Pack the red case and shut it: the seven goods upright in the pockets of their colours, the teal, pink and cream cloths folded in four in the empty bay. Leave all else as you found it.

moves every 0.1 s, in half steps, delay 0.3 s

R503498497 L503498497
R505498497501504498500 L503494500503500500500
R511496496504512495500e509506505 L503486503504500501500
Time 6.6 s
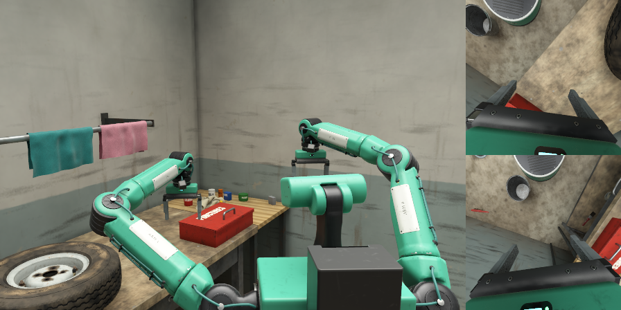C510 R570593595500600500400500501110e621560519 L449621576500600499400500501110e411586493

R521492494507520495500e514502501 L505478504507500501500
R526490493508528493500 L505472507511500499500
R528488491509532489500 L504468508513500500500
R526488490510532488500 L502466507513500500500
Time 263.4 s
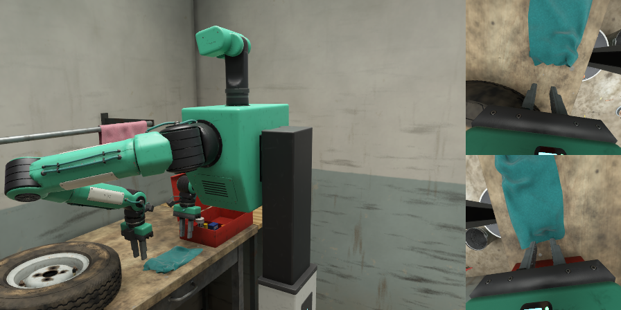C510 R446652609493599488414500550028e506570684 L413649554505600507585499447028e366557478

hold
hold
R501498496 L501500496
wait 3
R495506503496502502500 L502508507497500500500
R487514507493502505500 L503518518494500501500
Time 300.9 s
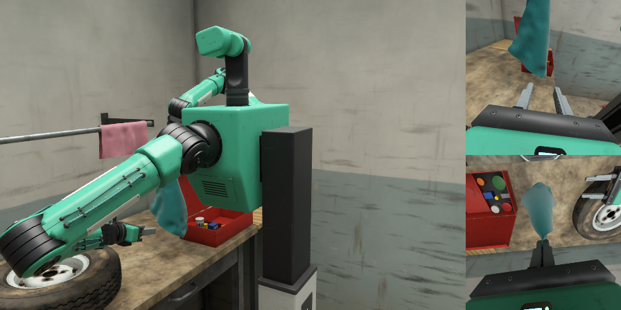C510 R432570597470594514457499410002e490492669 L423622555551526582585500447043e397577422

R494496501502466514500
R494496501502468514500
R494498501502468514500
R496498499499466514500e535526523
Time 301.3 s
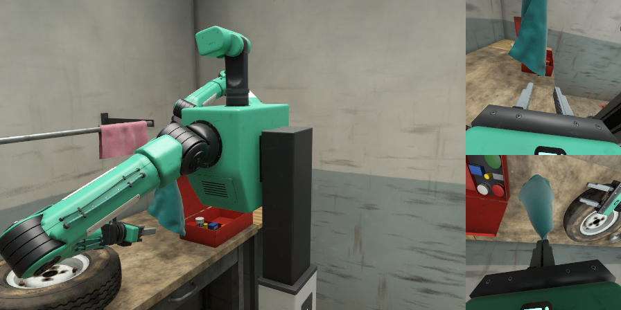C510 R430570597457590506483499401002e494495673 L423622555551526582585500447043e397578422

R496498499499466514500
R494498501497468516500
R494498501495468516500
R494496501493468515500
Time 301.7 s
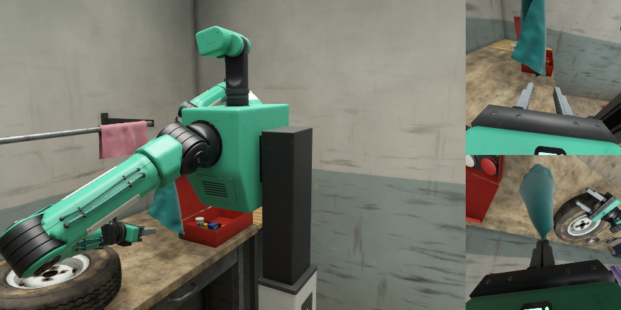C510 R428570597448586497505500400002e501500679 L423622555551526582585500447043e397577422

R494498501493468515500
R496498499495470516500
R496498499496470515500
R496498499496476512500
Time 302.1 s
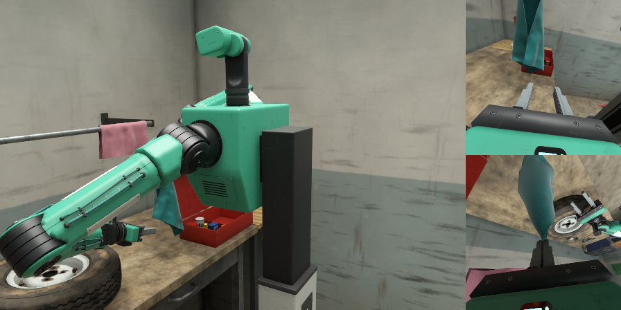C510 R426570597441578478533499406002e510508684 L423622555551526582585500447043e397577422

R498498499497482507500e516508505
hold
R501498498499498502500
hold
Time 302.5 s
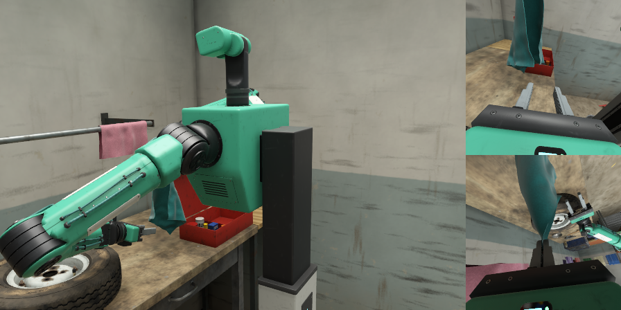C510 R424569597440571463552500415002e517515688 L423622555551526582585500447043e397577422

hold
hold
hold
hold
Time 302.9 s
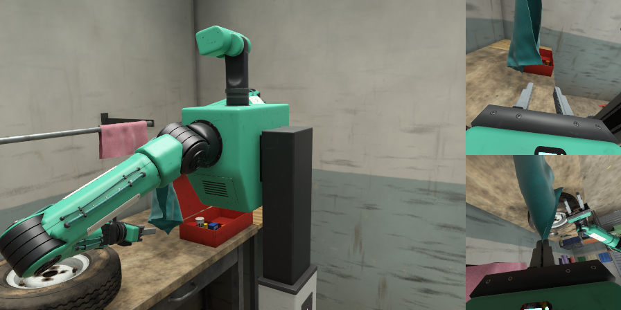C510 R424569597440569460555500417002e518515688 L423622555551526582585500447043e397577422

hold
hold
hold
hold
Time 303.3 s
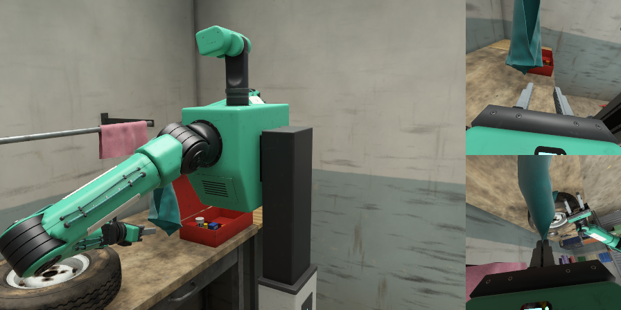C510 R424569597440569460555499417002e518515688 L423622555551526582585500447043e397577422

R504498498
hold
hold
hold
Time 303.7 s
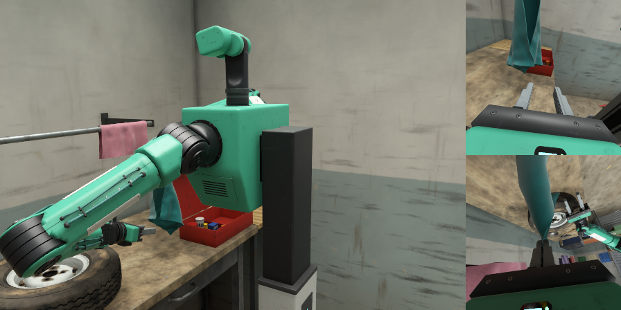C510 R424569597440569460555499417002e518515688 L423622555551526582585500447043e397577422

hold
hold
hold
hold
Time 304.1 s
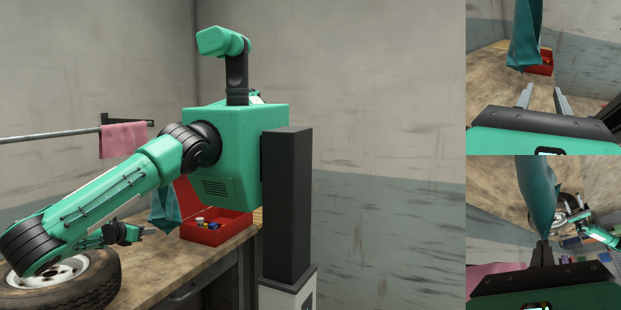C510 R424569597440569460555499417002e518515688 L423622555551526582585500447043e397577422

hold
hold
hold
hold
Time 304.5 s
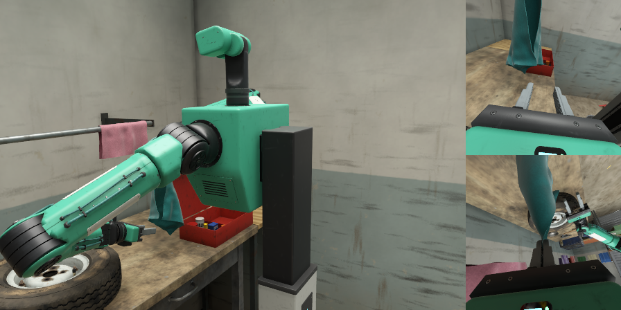C510 R424569597440569460555499417002e518515688 L423622555551526582585500447043e397577422

hold
hold
hold
hold
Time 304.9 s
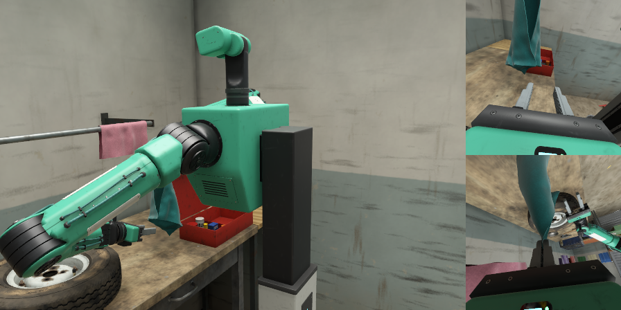C510 R424569597440569460555499417002e518515688 L423622555551526582585500447043e397577422

hold
hold
hold
hold
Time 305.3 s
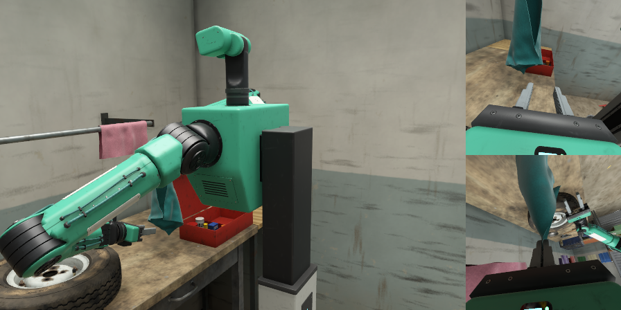C510 R424569597440569460555499417002e518515688 L423622555551526582585500447043e397577422

hold
hold
hold
hold
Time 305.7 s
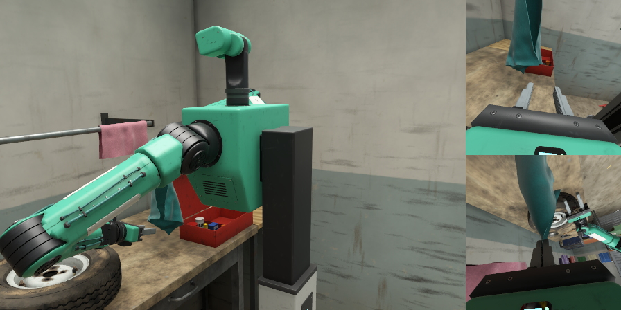C510 R424569597440569460555499417002e518515688 L423622555551526582585500447043e397577422

hold
hold
hold
hold
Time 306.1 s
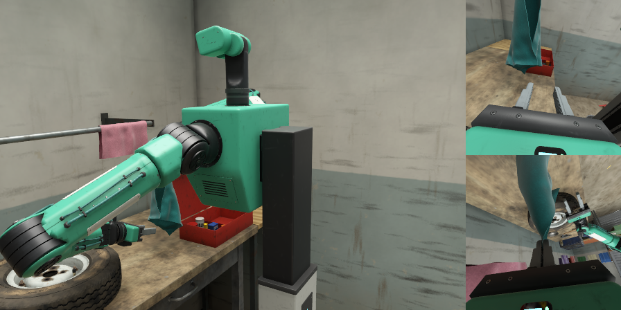C510 R424569597440569460555499417002e518515688 L423622555551526582585500447043e397577422

hold
hold
hold
hold
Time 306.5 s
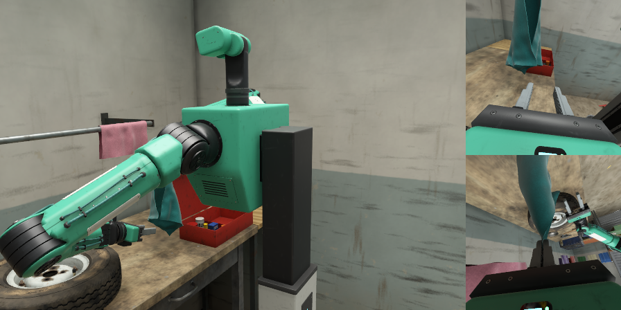C510 R424569597440569460555499417002e518515688 L423622555551526582585500447043e397577422

hold
hold
hold
hold
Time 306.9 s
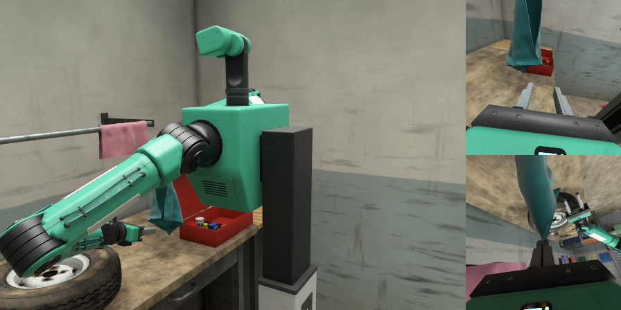C510 R424569597440569460555499417002e518515688 L423622555551526582585500447043e397577422

hold
hold
hold
hold
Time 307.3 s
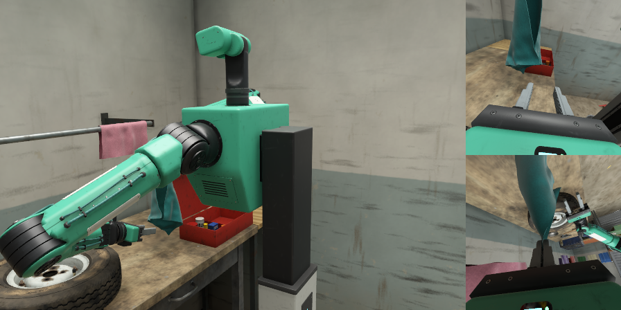C510 R424569597440569460555499417002e518515688 L423622555551526582585500447043e397577422

hold
hold
hold
hold
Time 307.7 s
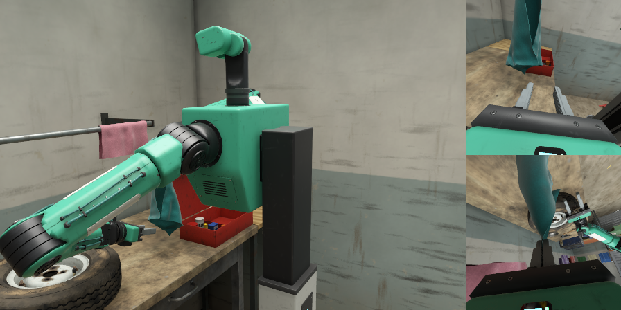C510 R424569597440569460555499417002e518515688 L423622555551526582585500447043e397577422

hold
hold
hold
hold
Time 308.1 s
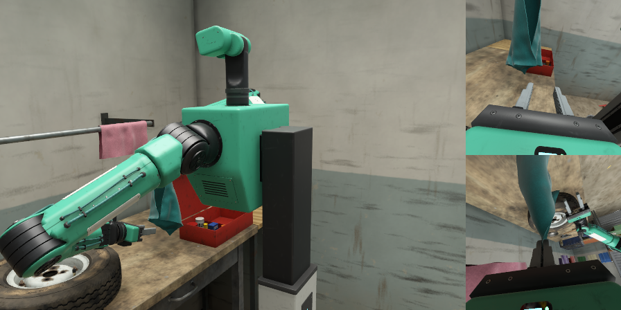C510 R424569597440569460555499417002e518515688 L423622555551526582585500447043e397577422

hold
hold
hold
hold
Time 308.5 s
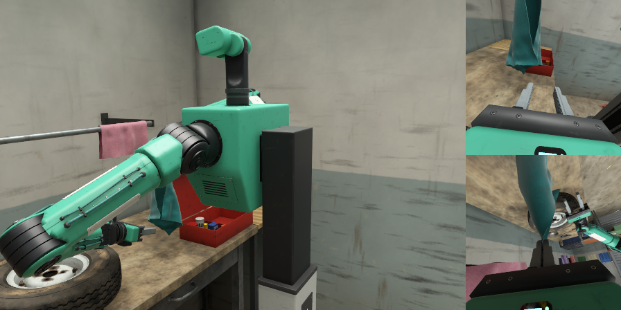C510 R424569597440569460555499417002e518515688 L423622555551526582585500447043e397577422

hold
L504498498
L507492501503494500500
L512486502503486500494
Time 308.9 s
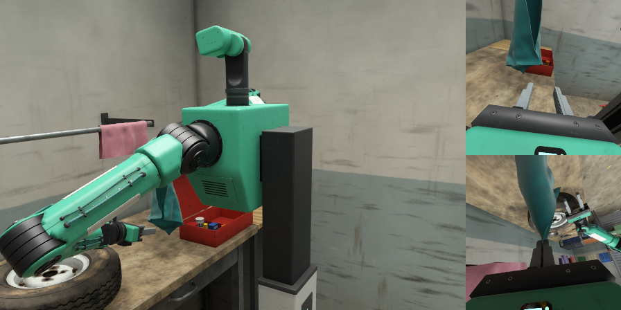C510 R424569597440569460555499417002e518515688 L423622555551526582585500447043e397577422

L517480501503480500500
L520474504503476500493
L522472505504474498495
L522474505504474498496
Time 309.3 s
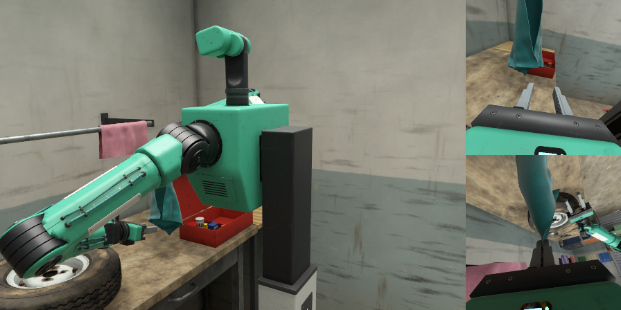C510 R424569597440569460555499417002e518515688 L424620556545525586588500453037e398577421

L516480503504478498500
L512486502503486500500
L508492499
L503496500500498500500
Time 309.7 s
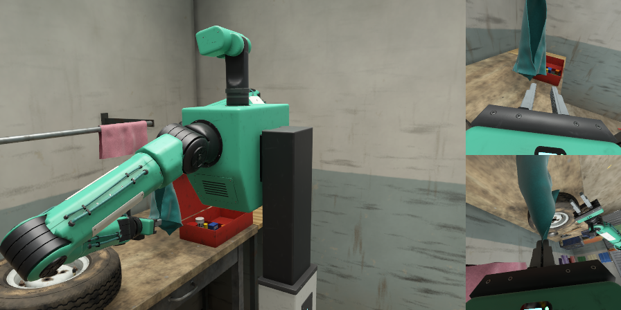C510 R424569597440569460555499417002e518515688 L428615557530522593595500469031e402576417

hold
hold
hold
hold
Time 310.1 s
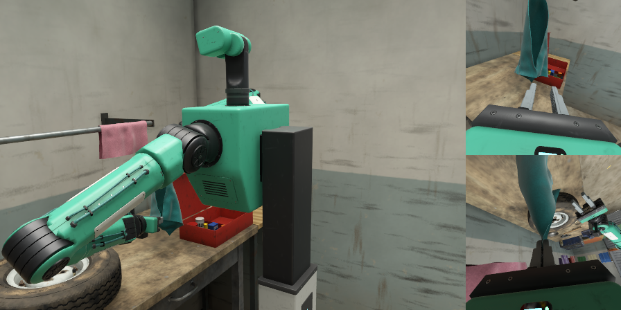C510 R424569597440569460555499417002e518515688 L429613557524521595597500475031e404577416

hold
hold
L499506507503506500500
L496514517503514500497
L491522527504520498500
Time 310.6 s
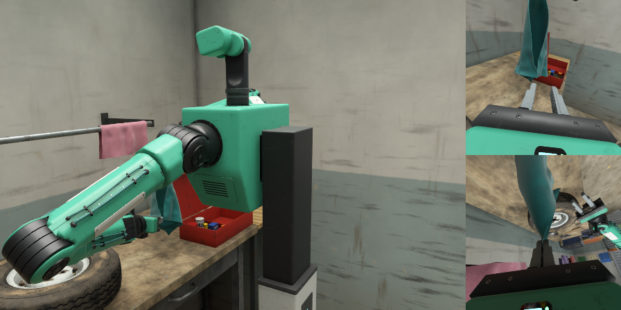C510 R424569597440569460555499417002e518515688 L429613557524521595597500475031e404577416

L488528531504526498500
L486530533504528498500
L486530533504528498500e472534557
L488530531504528498500e472534560
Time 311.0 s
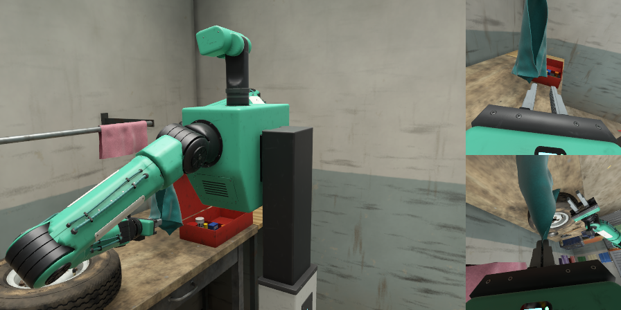C510 R424569597440569460555500417002e518515688 L428616560533519593594500467028e402582420

L489526532504526498500
L502520532503518500500
L515510533500510500500
L522504533
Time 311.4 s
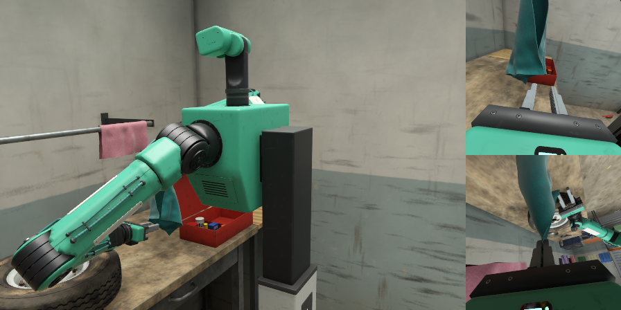C510 R424569597440569460555499417002e518515688 L424624569555514583583500445028e397590432

L525502533
L526500531
L526500531
L523498532
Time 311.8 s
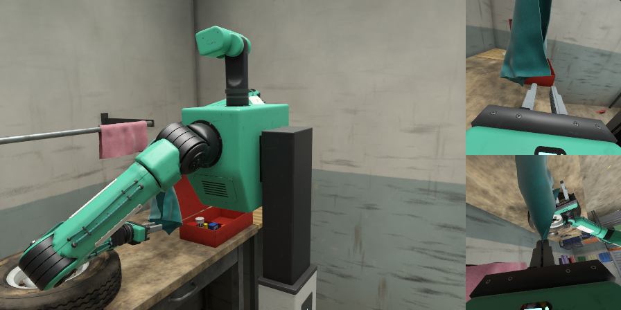C510 R424569597440569460555499417002e518515688 L427627576560514579579500439028e394596442

L523494529
L515488517
R503498497 L508482506
L504484501
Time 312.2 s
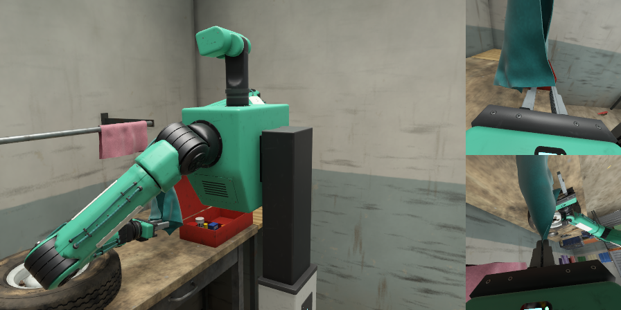C510 R424569597440569460555499417002e518515688 L432627583560514579580500439028e393599448

L503488500
hold
L501496498
hold
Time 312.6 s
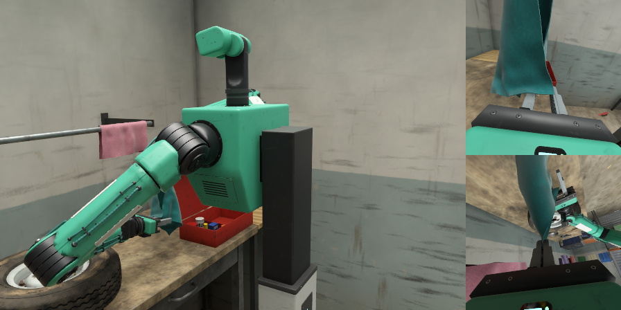C510 R424569597440569460555499417002e518515688 L433624585560514579580500439028e391599451

hold
hold
hold
hold
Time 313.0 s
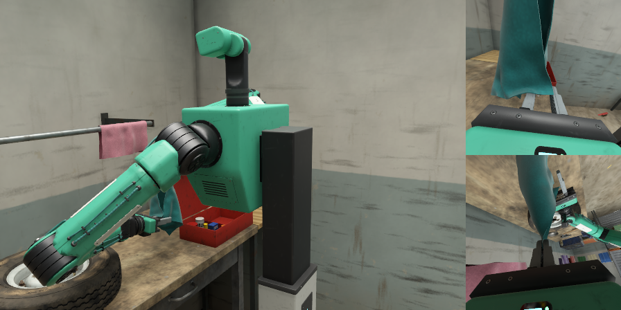C510 R424569597440569460555499417002e518515688 L433623585560514579580500439028e391598451

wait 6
L501498498502500501492
L498498499
L498498499500500500500
L500496500500500500493
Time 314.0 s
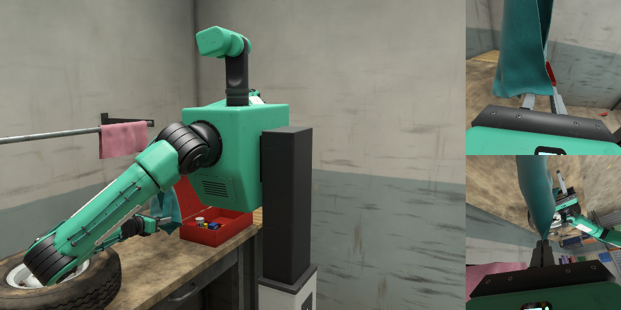C510 R424569597440569460555499417002e518515688 L433623585560514579580500439028e391598451

L500496500
L500498500500500500495
L500498500
L500496500500500500497
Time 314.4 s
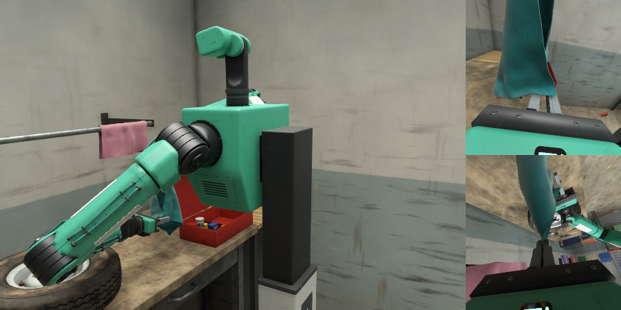C510 R424569597440569460555499417002e518515688 L433623585560514579580500439013e391598451

L500498500
hold
hold
hold
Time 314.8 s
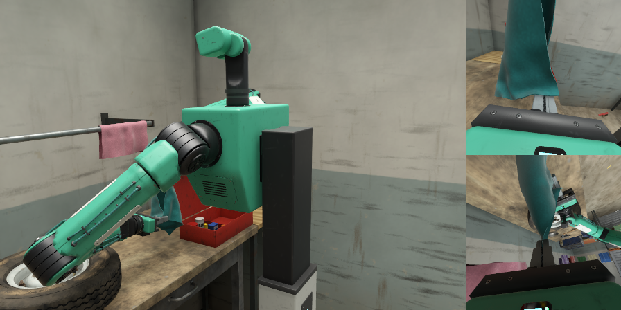C510 R424569597440569460555499417002e518515688 L432623585560514579580500439002e391598451

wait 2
R504498498504508495500 L501492496499500502500
R504498498505516491500 L499488492495500503500
R504498498506520489500 L499486489495500503500
R504500498507520488500 L497488487495500503500
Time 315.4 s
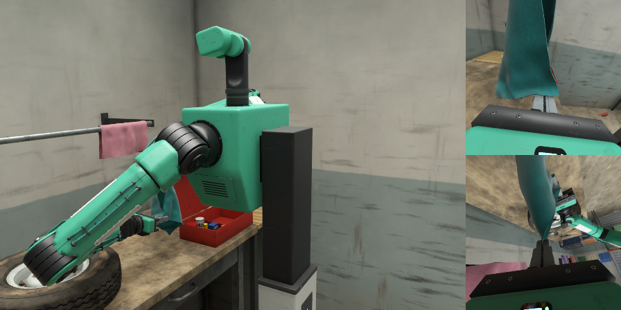C510 R424569597440569460555499417002e518515688 L432623586560514579580500439002e391598451

R506500499507522488500 L498486486493500505500
R507500498506524487500 L498486486493500505500
R508500499507524485500e464464478 L498486486493500505500
R507500501507526485500 L497486487493500505500
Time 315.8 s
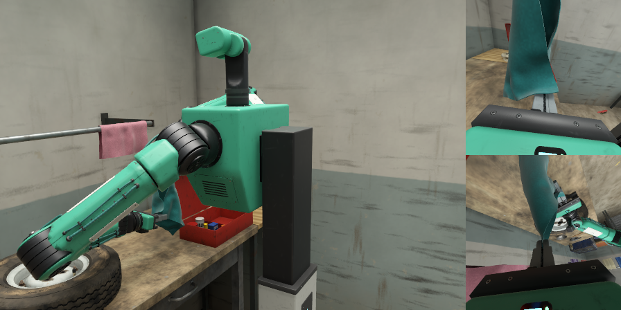C510 R425569597441575471543499410002e513511686 L432620584560518578580500440002e388593450

R507500501504526485500 L497486485492500507500
R508500499501526486500 L495486483491500508500e477454497
R508500499501528486500 L497486482491500508500e478452498
R508502499501530486500 L497488482489500507500
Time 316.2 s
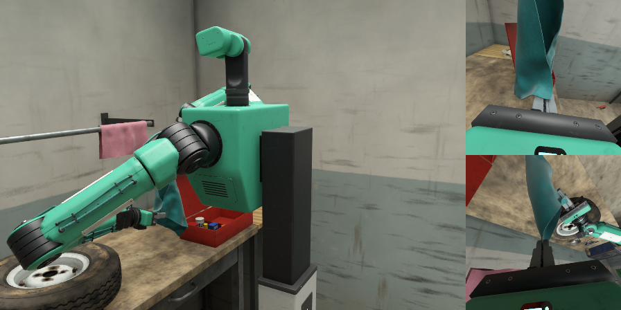C510 R426570598446583486526500403002e505504681 L431618581559524577580500440002e384586448

R510502500503530484500 L497488482489500507500
R511502499501530483500 L495486481491500508500
R511502499498530486500 L495486481490500510500
R511502499497530487500e478482480 L495486481488498508500
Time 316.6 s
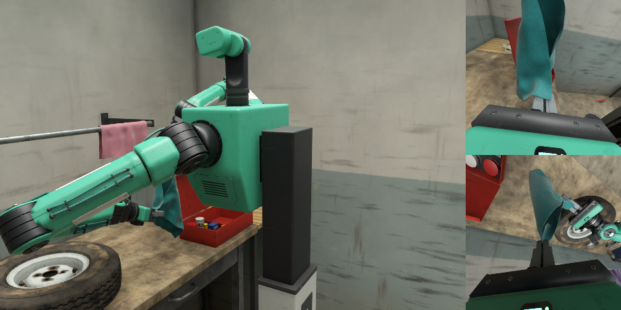C510 R427570598453588497505500400002e498498677 L429615577557533575580500440002e380576447

R513502500496532486500 L495488481488498508500
R513504500497532485500 L495488481488498508500
R511506499496532486500 L495486481487500510500
R511506499496532486500 L494488479487500510500e491456498
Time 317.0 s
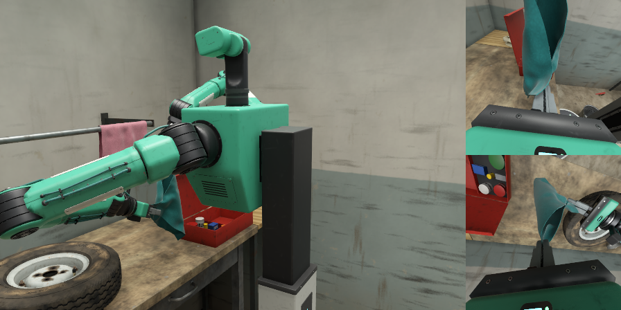C510 R429571597464593506482500402002e492494672 L428613573554542573580500440002e377566445

R513506497494532488500 L495488478487500510500
R514506498495534491500 L495488481487498510500
R514508498493534492500 L496490479487498510500
R515508497492534491500e493502497 L495490478487498510500
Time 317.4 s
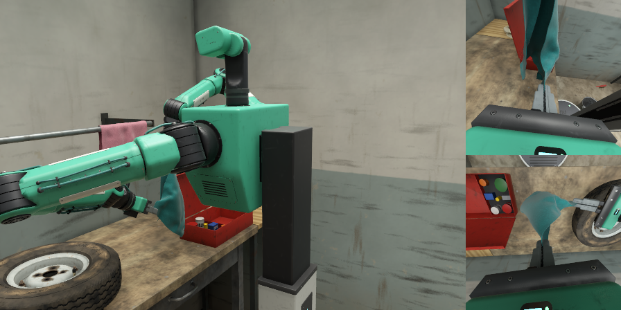C510 R431572597475596510461500408002e488492669 L426611569551551569581500441002e375557444

R513510497492532491500e494500495 L495490478485500509500
R513510497493532492500 L494488479484500510500
R514510496492534494500 L495488481486498511500
R514510496492534494500 L495490481487498510500
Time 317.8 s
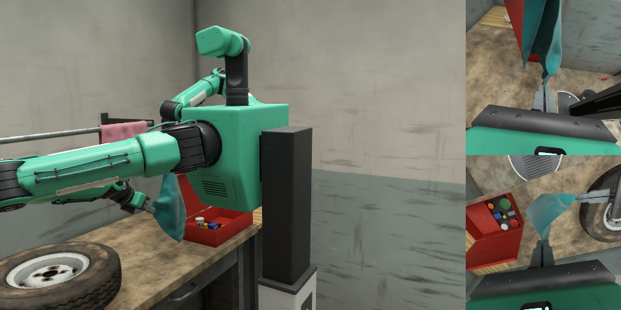C510 R433574597486598511439500421002e486492667 L424608564546561564582500442002e375551442

R514510496492532494500 L494492479485500509500
R514512496491532495500 L494490479484500510500
R513514497493534497500 L495490481486498511500
R514514496493534497500e500504503 L494490482486498511500e496476505
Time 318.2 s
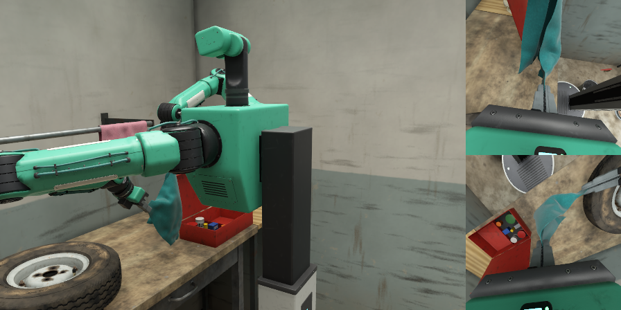C510 R435577596495600507419500441002e485493667 L422606559539573557582500443002e376546440

R512512494494532498500 L495490481485498509500
R512514494493532499500 L495490481485500509500
R512516494493530499500 L495492481486500511500
R512514494494530498500 L494490482486498511500
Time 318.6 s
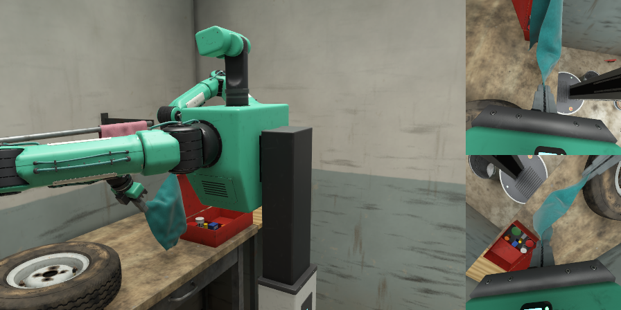C510 R437580595499600503408500460002e485494668 L420605555534580549583500444002e375542441

R511514496496532499500 L494490482487498510500
R511514496497532500500 L492490481485498509500
R512514494497530500500e501498498 L494490479485498509500
R511516493496528502500e501498498 L492490481487500510500
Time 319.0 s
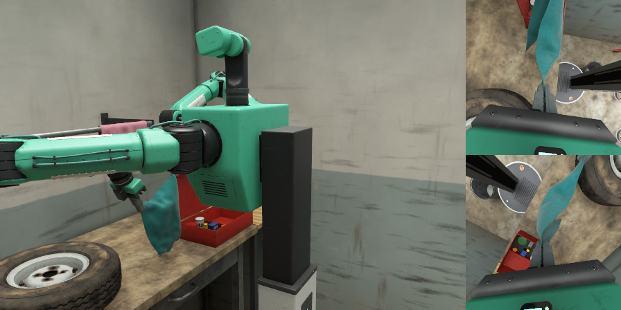C510 R440584594501600497401501486002e485496669 L418603550526588539583500444002e375538442

R509516495496528502500 L495490483487500510500
R511514496497528500500 L497490487485498509500
R511516496497526500500 L499490492485498509500
R510516498499524502500 L499490494488500508500
